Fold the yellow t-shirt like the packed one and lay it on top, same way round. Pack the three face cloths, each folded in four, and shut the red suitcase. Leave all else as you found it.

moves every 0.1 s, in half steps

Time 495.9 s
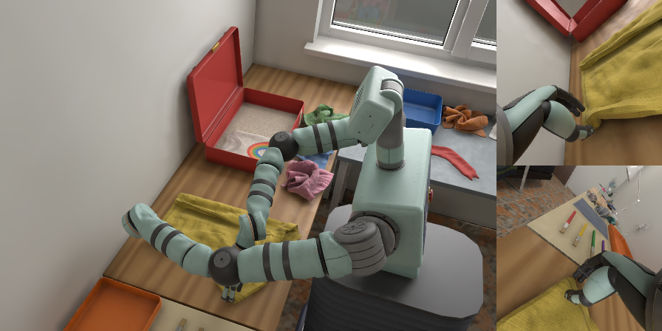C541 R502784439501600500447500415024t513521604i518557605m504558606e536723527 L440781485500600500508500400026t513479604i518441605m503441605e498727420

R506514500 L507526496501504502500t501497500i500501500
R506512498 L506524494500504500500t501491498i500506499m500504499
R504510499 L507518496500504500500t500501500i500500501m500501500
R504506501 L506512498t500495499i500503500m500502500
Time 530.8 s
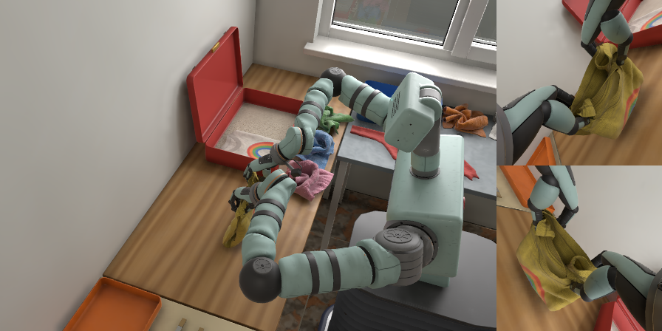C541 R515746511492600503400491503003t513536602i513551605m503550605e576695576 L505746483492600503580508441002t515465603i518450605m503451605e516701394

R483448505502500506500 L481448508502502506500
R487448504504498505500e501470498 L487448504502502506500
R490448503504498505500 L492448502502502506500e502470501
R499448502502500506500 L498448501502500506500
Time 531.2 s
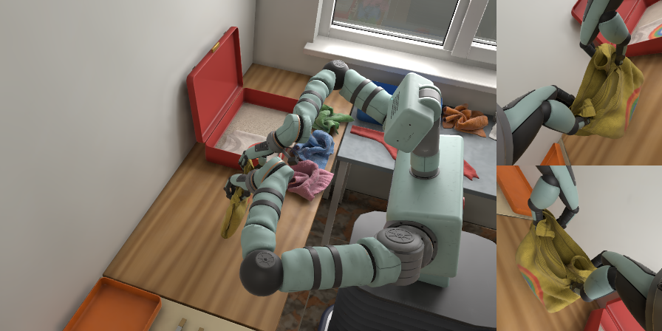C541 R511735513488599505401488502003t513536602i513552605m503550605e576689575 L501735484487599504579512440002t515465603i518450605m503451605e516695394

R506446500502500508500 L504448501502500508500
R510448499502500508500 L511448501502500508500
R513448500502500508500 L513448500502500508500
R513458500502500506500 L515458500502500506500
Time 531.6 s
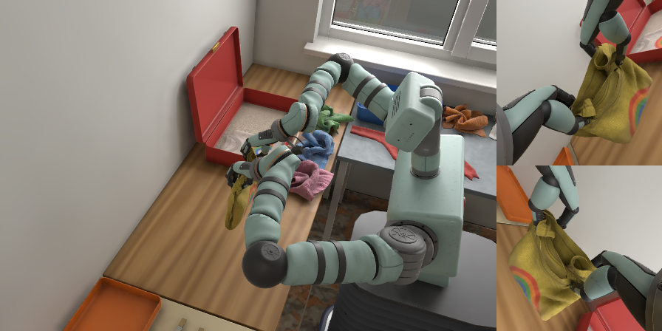C541 R512724513482598506402482502003t513536602i513552605m503551605e579682576 L503724485482598506578518440002t515465603i518450605m503451605e517688394

R512470498 L512468498501500504500
R508482498501500502500 L508482500
R504492499
hold
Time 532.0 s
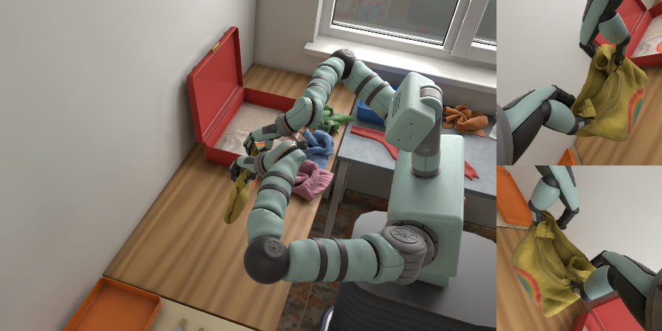C541 R514720513481598507402480502003t513536602i513552605m503551605e580680576 L504720485481598507578519440002t515465603i518450605m503451605e517686394

hold
hold
hold
hold
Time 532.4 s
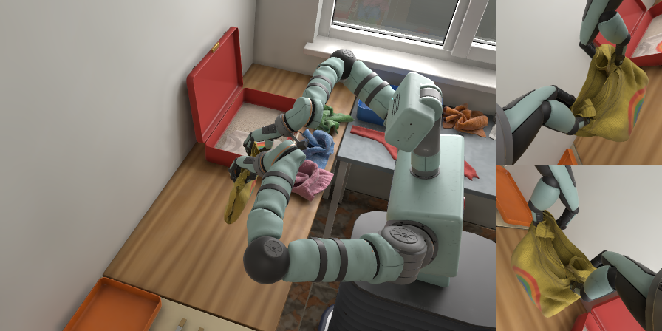C541 R514720513481598507402481502003t513536602i513552605m503551605e580680576 L504720485481598506578519440002t515465603i518450605m503451605e517686394

hold
hold
hold
hold
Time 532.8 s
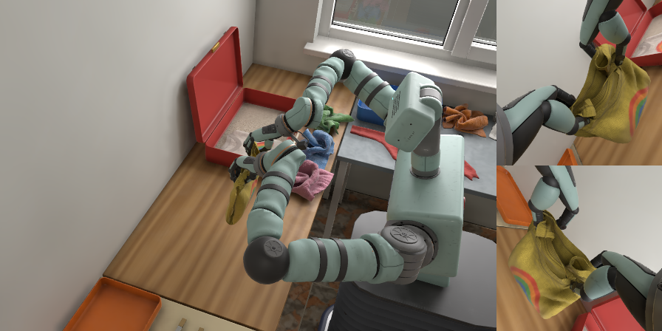C541 R514720513481598507402481502003t513536602i513552605m503551605e580680576 L504720485481598506578519440002t515465603i518450605m503451605e517686394

hold
hold
hold
hold
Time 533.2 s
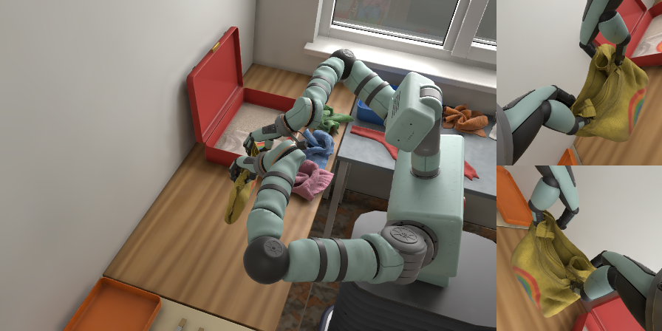C541 R514720513481598507402481502003t513536602i513552605m503551605e580680576 L504720485481598506578519440002t515465603i518450605m503451605e517686394

B502494500
B507484500
B513472500
B517461500
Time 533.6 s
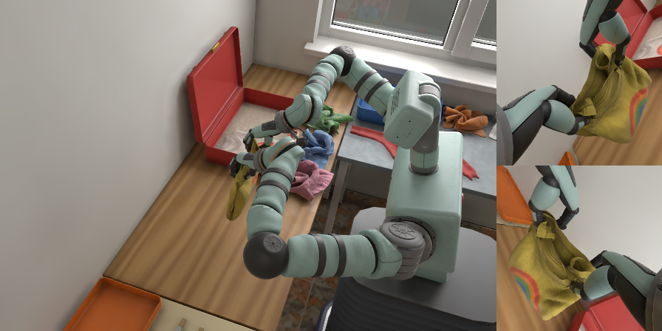C541 R513720518481598507402480502003t513536602i513552605m503551605e579680584 L504720490481598507578520440002t515465603i518450605m503451605e516686402

B520452500
B523447500
B524445500
B524445500
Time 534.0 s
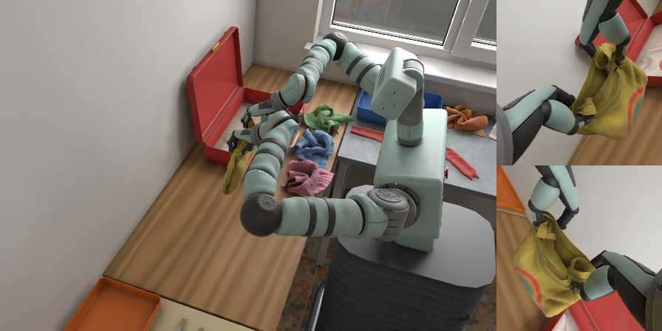C541 R511720545481598506402481502003t513536602i513552605m503551605e578680608 L502720517481598506578519440002t515465603i518450605m503451605e515686426

B522448500
B520455500
B516464500
B511474500
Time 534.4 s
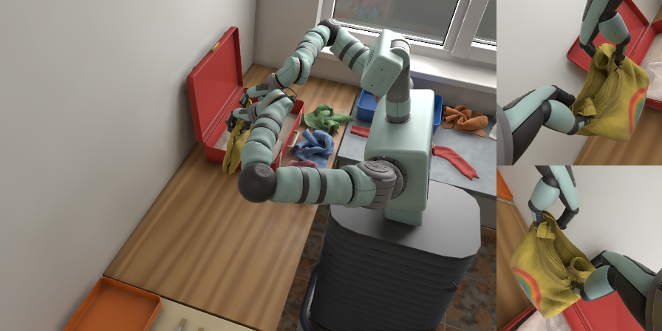C541 R510720568481598506402481502003t513536602i513552605m503551605e576680630 L500720540481598506578519440002t515465603i518450605m503451605e513686448

B506486500
hold
hold
hold
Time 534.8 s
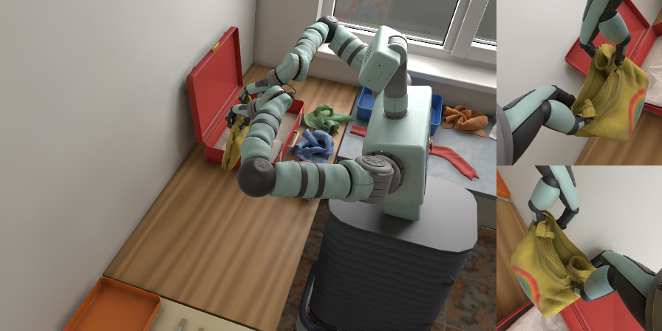C541 R510720570481598507402480502003t513536602i513552605m503551605e575680634 L500720542480598507578520440002t515465603i518450605m503451605e513686451

hold
hold
hold
hold
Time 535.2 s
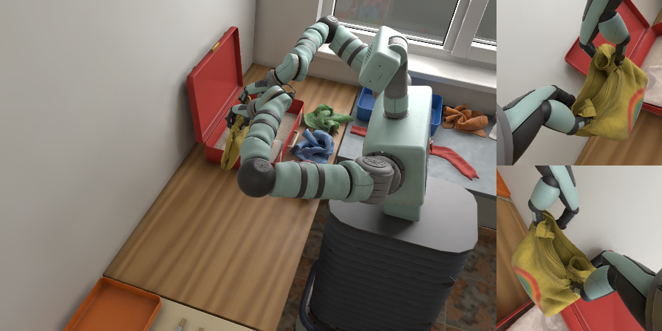C541 R509720571481598507402481502003t513536602i513552605m503551605e576680634 L500720543481598506578519440002t515465603i518450605m503451605e513686452

hold
hold
hold
hold
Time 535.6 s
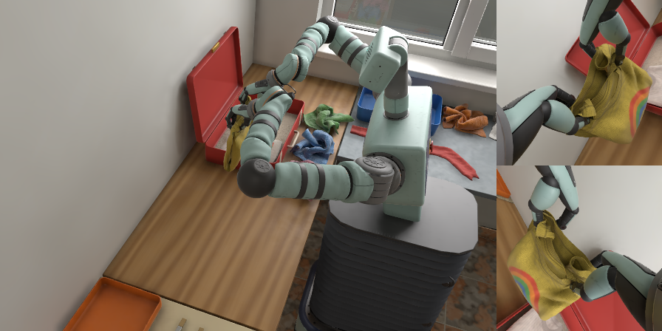C541 R509720570481598507402481502003t513536602i513552605m503551605e576680634 L500720542481598507578519440002t515465603i518450605m503451605e513686452

hold
hold
hold
R509496508 L509496510
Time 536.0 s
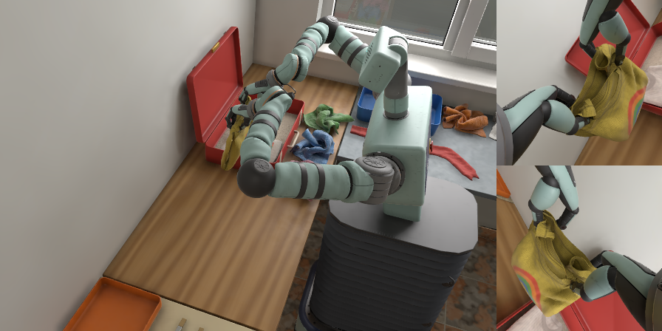C541 R509720570481598507402481502003t513536602i513552605m503551605e576680634 L500720543481598506578519440002t515465603i518450605m503451605e513686452

R515496521 L515496521
R522494533 L522494531
R529492539499500498500 L529494539499500498500
R533494540 L534494542
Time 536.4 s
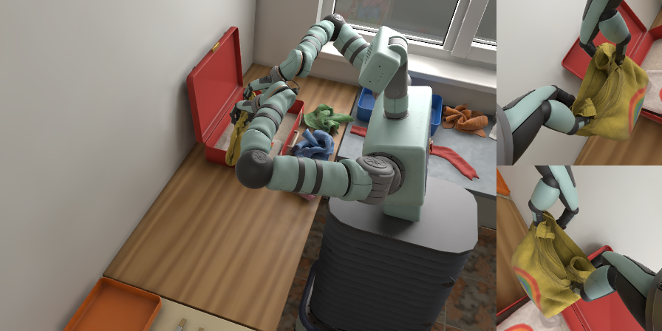C541 R514720577481598506402481502003t513536602i513552605m503551605e582680639 L504720549481598506578519440002t515465603i518450605m503451605e512684459

R532496538 L533494540
R532496536499500498500 L532494536
R534494536 L534496536499502498500
R533496534 L536496535
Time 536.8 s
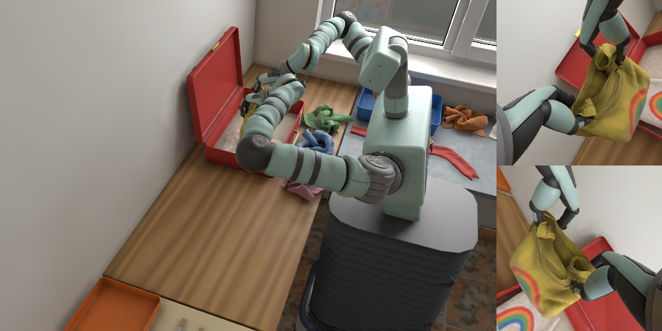C541 R521719586482598506402482502003t513536602i513552605m503551605e593680645 L511719558482598506578518440002t515465603i518450605m503451605e512681470

R535496533501500498500 L535496533501500498500
R535496533 L535498531
R535498531499502496500 L536498531499500498500
R541500532498502494500 L541500533499500496500
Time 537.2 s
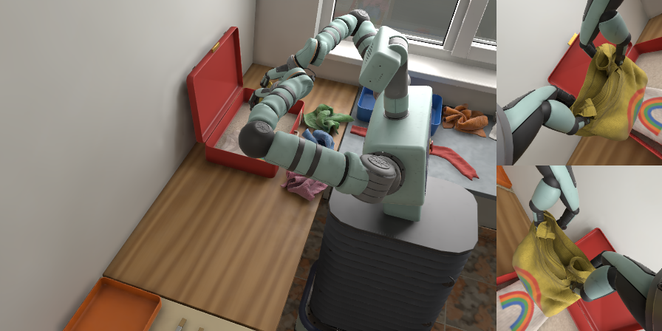C541 R528720593484598506401484502003t513536602i513552605m503551605e605680649 L518720566484599505578516440002t515465603i518450605m503451605e513679480

R546504534498500494500 L546504534498500494500
R543508531498500494500 L544510529498500492500
R537512524498500492500 L538512522498502492500
R522518512498500492500 L522518512500502494500
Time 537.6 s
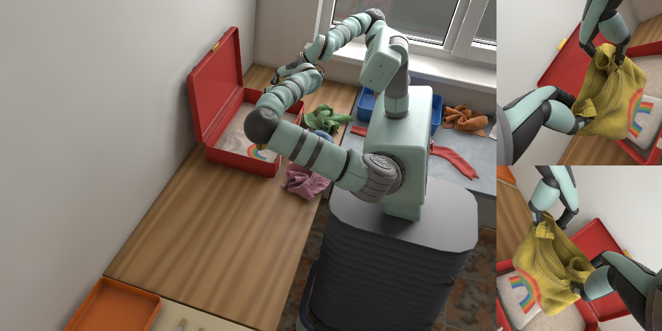C541 R538722601488599504401488502003t513536602i513552605m503551605e618680652 L528722573489599503579511439002t515465603i518450605m503451605e516677490

R509522502498500494500 L507524504501500496500i498521491
R501530498 L501532498499500496500
R499538498501500498500 L501538498
R501548498499500496500 L501546498499500498500i497521490m500510495
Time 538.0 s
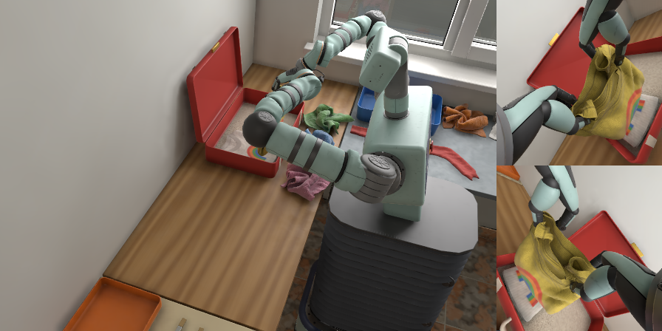C541 R538729601492600503400491502003t513536602i513552605m503550605e618682652 L529730574492600503579509439002t516466603i520451605m504451605e515682492

R503552497 L501550498499500498500t501473485
R501544498499500498500m501490496 L501544498499500498500
R501532498 L501532498
R501516498 L501516498
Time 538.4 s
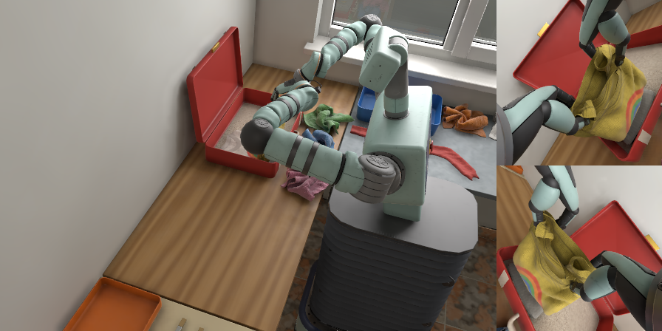C541 R539740601493600502400493502003t514535602i513551605m503550605e616686653 L529740574493600502579507439002t514466603i517450605m502452604e514689493

Ri503478491
hold
Rt503524487
Ri500478490
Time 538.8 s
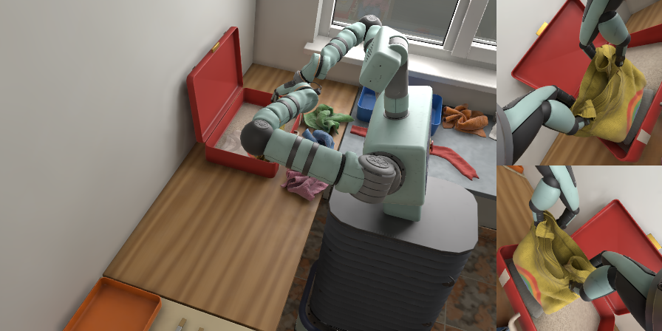C541 R539741601493600502400493502003t515535602i517551606m503550605e616687653 L529741574493600502579507439002t514466603i517450605m502452604e514689493

Rm500490495
L501498496
R501496496
Rm501490495 L501496496
hold
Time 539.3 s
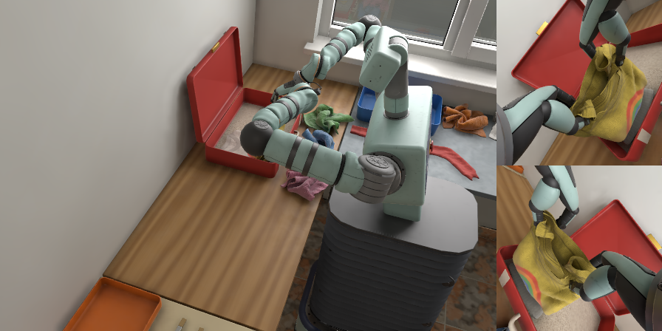C541 R538741601493600502400493502003t515535602i516551606m503550605e616687653 L529741573493600502579507439002t514466603i517450605m502452604e514689493

hold
L501498498
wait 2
L501496498
hold
R499502498 L501502498
R499512498 L499512498
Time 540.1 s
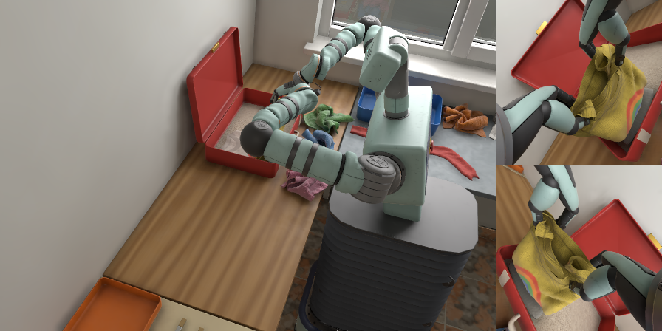C541 R538742601493600502400493502003t515535602i516551606m503550605e616687653 L528742573493600502579507439002t514466603i517450605m502452604e514690493

R498522499 L496522499
R492530500 L494530500
R488532502 L489532503
R485530505 L485530505
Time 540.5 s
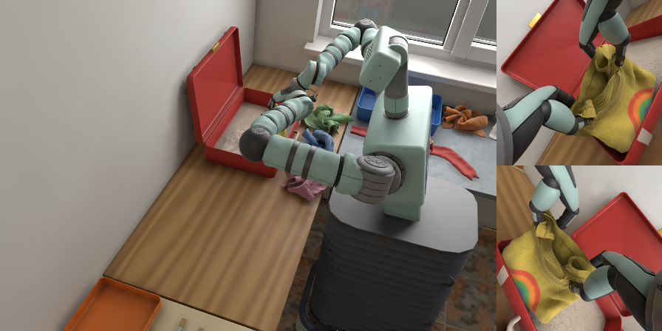C541 R536749602494600502400493502003t515535602i516551606m503550605e613691654 L526749574493600502579507439002t514466603i517450605m502452604e513695493

R479526506e479514498 L478528504
R473522506 L473524506
R467520510 L469520507
R466520510 L466518510
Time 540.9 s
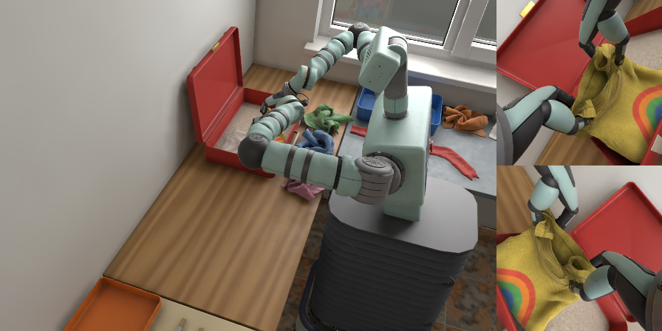C541 R529755604494600502400494502003t515535602i516551606m503550605e609694653 L519755576493600502579507439002t514466603i517450605m502452604e513700492

R466520510 L464520511
R466518510 L464518511
R466518510 L466520510
R467520510501500502500 L467520510
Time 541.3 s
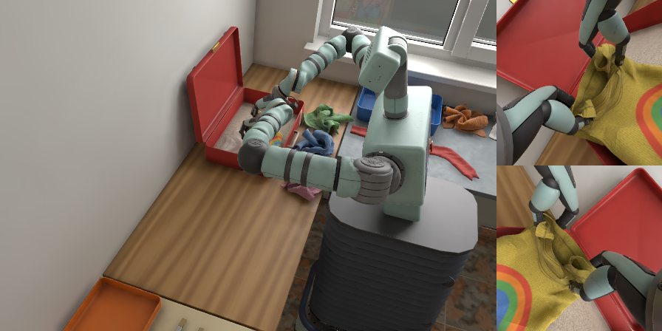C541 R521760607494600502400494502003t515535602i516551606m503550605e604698652 L511760579493600502579507439002t514466603i517450605m502452604e513705492

R467520510 L469520509
R467518510501500504500 L469520509502500501500
R469520509 L469518509503500503500
R469520509503500503500 L469520507501500504500
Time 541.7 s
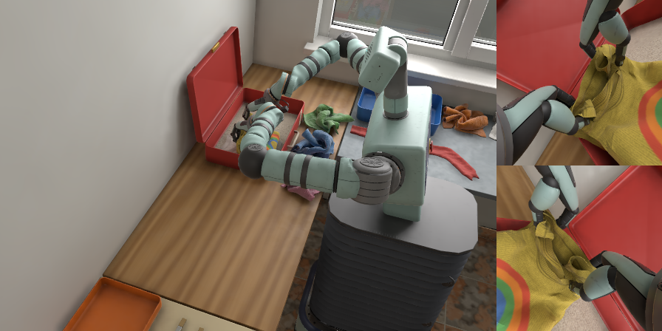C541 R514765610492600503400492502003t515535602i516551606m503550605e599703651 L504765582492600503579508439002t514466603i517450605m502452604e514709493

R469518509 L469520509
R469518509501500504500 L469518509501500504500
R469518509 L469518507
R469518509502500506500 L469520509504500505500
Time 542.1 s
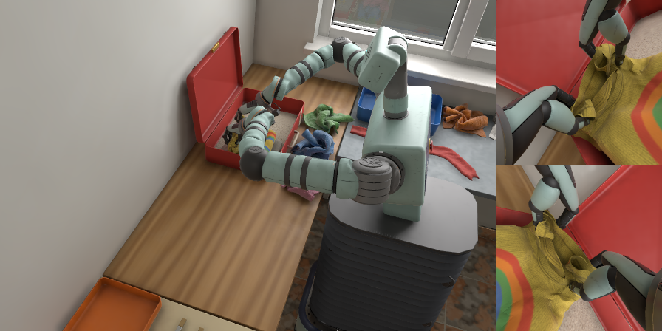C541 R506770613490599503401490502003t515535602i516551606m503550605e595707649 L496770585490599503579510439002t514466603i517450605m502452604e515713495

R469518509502500508500 L467518510504500507500
R469518509503500510500 L469518507502500508500
R473516508504500507500e482518489 L475516507502500508500
R479512506504502505500e482512489 L481512506504500507500
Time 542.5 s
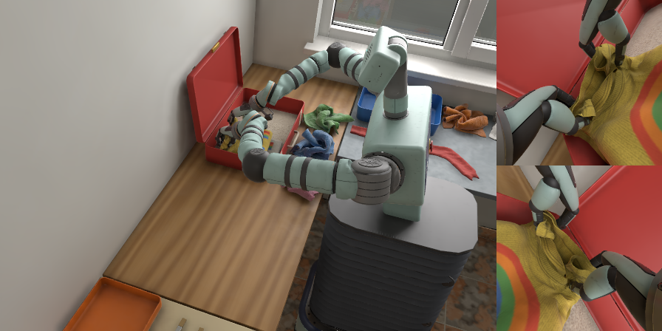C541 R499775615485599506401485502003t515535602i516551606m503550605e591711647 L490775587485599505578515439002t514465603i517450605m502452604e516717497

R488504502 L488504502
R498500499501500502500
hold
R501496498501500502500
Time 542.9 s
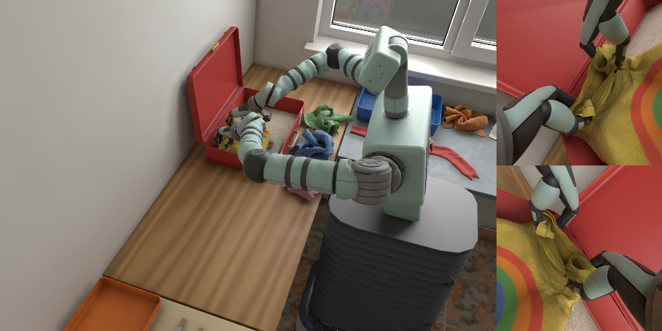C541 R498775615484599506401484502003t515535602i516551606m503550605e590712647 L489775587484598506578517440002t514465603i517450605m502451604e517717498

hold
hold
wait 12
R505488496 L505488496
R511476495499500498500 L511478495499500498500
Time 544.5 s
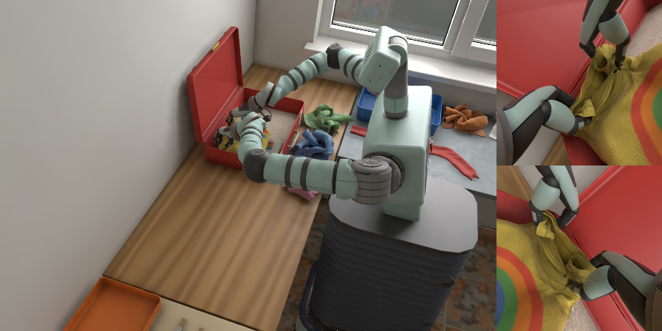C541 R499775615484598506401483502003t515535602i516551606m503550605e591712647 L489775587484598506578517440002t514465603i517450605m502451604e517717497

R519464492499500496500 L518468490
R524458491499500496500 L522458489499500496500
R526456488499500496500 L526456488
R526456488499500496500 L528458488497500497500
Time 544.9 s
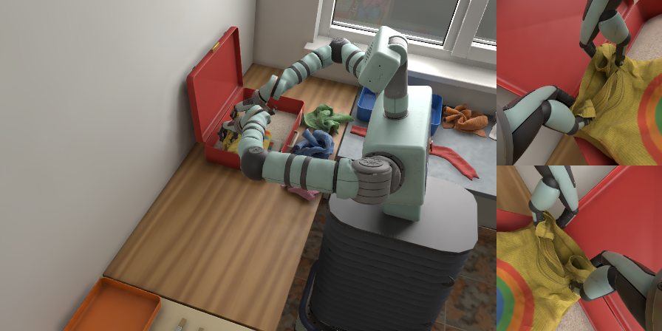C541 R503767614486599505401486502003t515535602i516551606m503550605e594706649 L493767586486599505578514439002t514466603i517450605m502452604e515713495

R526458490499500496500 L526458488497500497500e495470497
R526460490499500496500 L526458490499500496500
R528462488499500496500 L528460489498500494500
R529462487499500496500 L529460487
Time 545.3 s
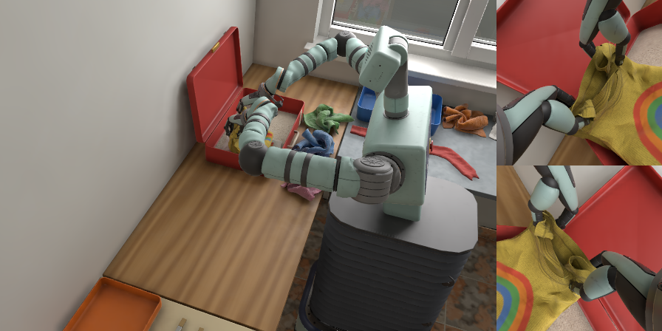C541 R509758612489599504401489503003t515535602i516551606m503550605e597700650 L499759584489599504579511439002t514466603i517450605m502452604e514707493

R529460487 L529458487499500498500
R529460487499500498500 L531456486499500498500
R531460486499500496500 L532456488499500496500
R533460486 L532454488
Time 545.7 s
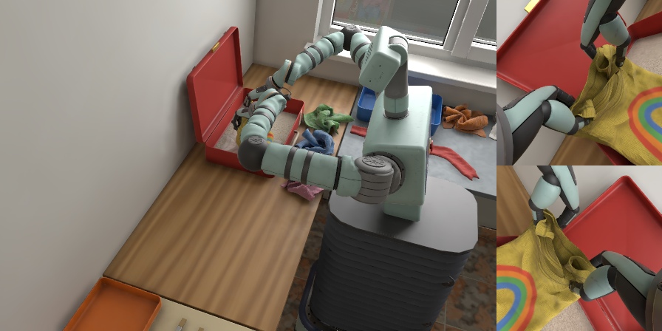C541 R516750609491600503400491503003t515535602i516551606m503550605e602695651 L506750581491600503579509439002t514466603i517450605m502452604e513701492

R533460486 L533456486
R533462486499500498500 L533460486499500498500
R533468486 L533464486
R535474485499500498500 L535468485499500498500
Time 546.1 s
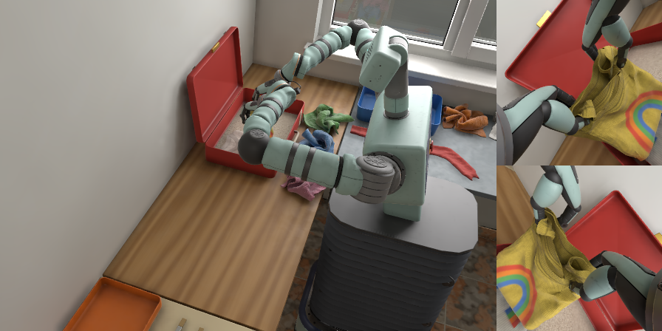C541 R523743607492600503400492503003t515535602i516551606m503550605e607690652 L513741579492600503579508439002t514466603i517450605m502452604e513695491

R538480487499500496500 L537478485
R539488484 L540486486497500497500
R545494482t502525487 L547492482
R552498480499500496500 L552496480499500496500
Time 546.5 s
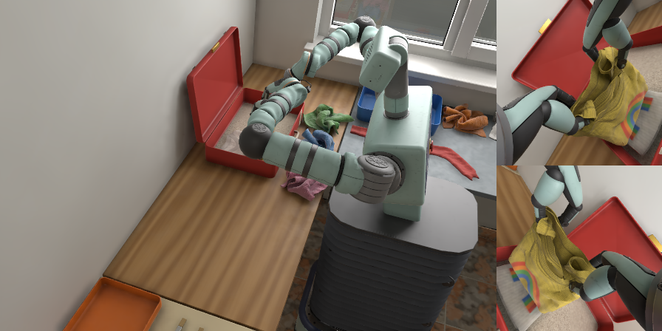C541 R532740604493600503400493503003t515535602i516551606m503550605e612687653 L522738576494600502579506439002t514466603i517450605m502452604e514690491

R552502478498500494500 L550500479
R544506480 L544502480499500496500
R527514486499500496500 L528510488
R510524493i500477489e494506502 L512520492
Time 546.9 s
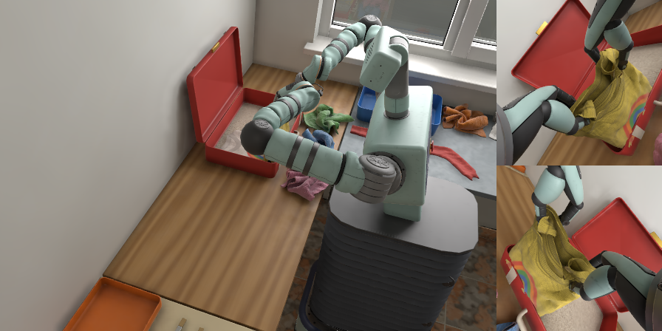C541 R541743600496600501400496503003t515535603i516551606m503550605e616687653 L531740572496600502579504439002t514466603i517450605m502452604e514688492

R501538496e486512502 L503536495499500498500
R499544496 L499546498
R496540499m501489495 L494542500500502500500
R489532503501502502500 L486534502
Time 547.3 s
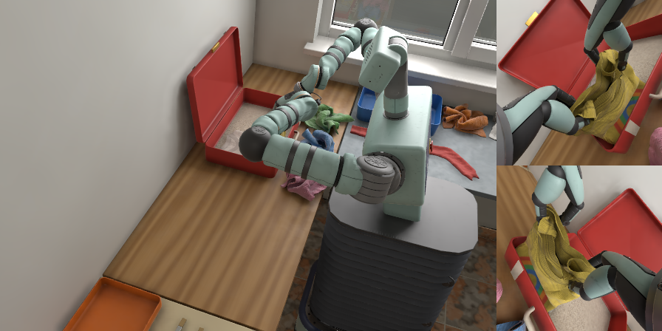C541 R540752600497600501400497503003t516535603i518551606m503550605e613690653 L531749572496600501579504439002t514466603i517450605m502452604e513695493

R479528506501504502500 L477532507501504502500
R471526509501504502500 L469530509
R466524510501504502500t501526486 L462528512501504502500
R464522511 L458526513
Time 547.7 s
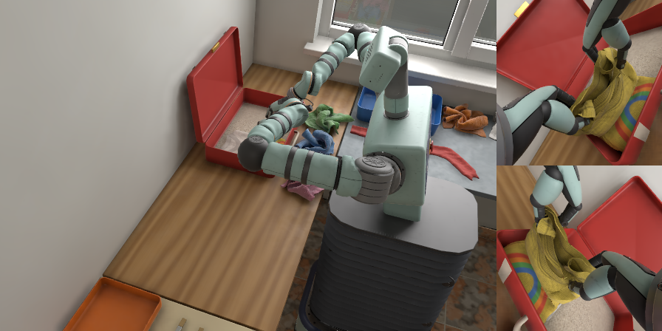C541 R534759602496600501400496506003t516535603i519551606m503550605e608695653 L524757575496600501577504436002t514466603i517450605m502452604e513702491

R466520510502504501500 L460526512502504501500
R467520510 L464524511502504501500
R469520509501504502500 L466524510501504502500
R470520511501504502500 L466524512501504502500
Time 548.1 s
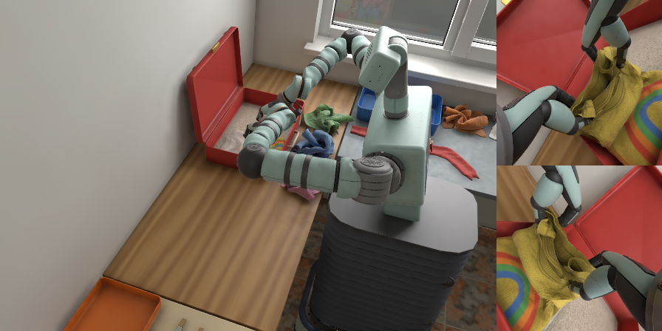C541 R526764605495600502400495509003t516535603i519551606m503550605e603700652 L515763578495600502575505434002t514466603i517450605m502452604e513708491

R470518511501504504500 L466524512502504501500
R469518509501504504500 L464524511502504501500
R467518510501504502500 L464524511501504502500e504514505
R467518510501506502500 L466522510501504502500e505512509
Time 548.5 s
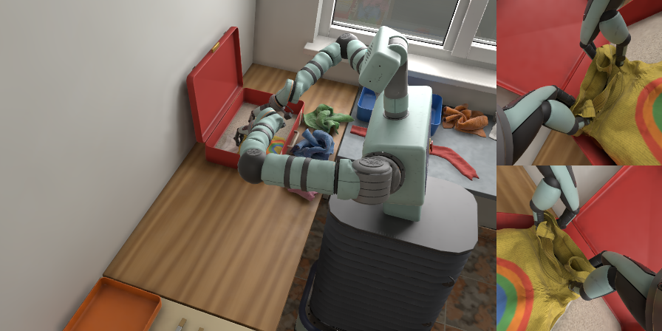C541 R519769608494600503401494511003t516535603i519551606m503550605e599704651 L507769581494600502573506432002t514466603i517450605m502452604e513712491

R468520512 L466520512502504501500e507516508
R470520511 L466520512e507516510
R475516507502502499500 L471516509501502502500
R481510506 L481510506
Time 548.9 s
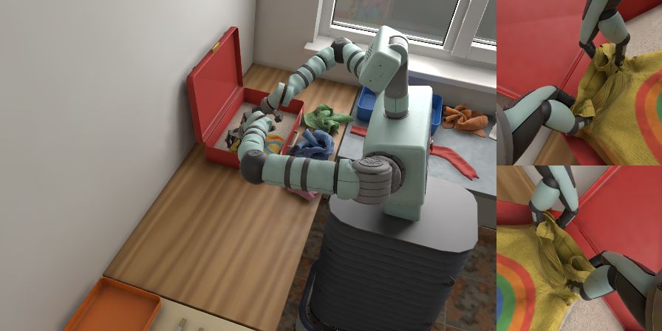C541 R512774611494600503401494514003t515535603i519551606m503550605e594708649 L499774584494600503571506430002t515466603i517450605m502452604e515715493

R490502503501502502500 L490502503
R499498498 L499498498
hold
hold
